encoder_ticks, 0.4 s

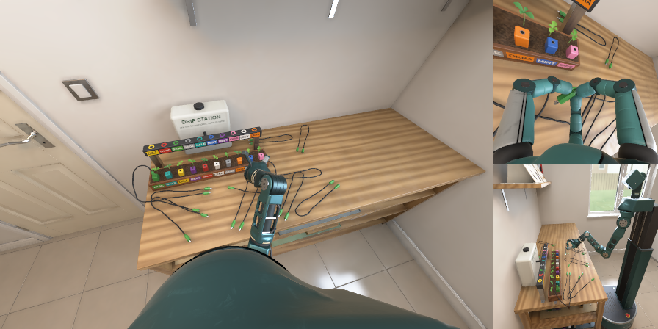R joints 31 11 122 39 -89 74, 539 -197 134, 70 -42 -58, -40 -90 17, 10, tips 0 -15 137, 9 5 132, -12 7 137. Torso joints 638. Base. Camera 104 -18 708, 62 -15 -77, -24 -97 0
2404,2176,3439,2495,1033,2887,10,0,-15,137,9,5,132,-12,7,137,638,0,0,2048

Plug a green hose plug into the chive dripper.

2484,2247,3267,2615,1039,2473,0,0,-8,133,9,5,132,-3,2,131,638,0,0,2048
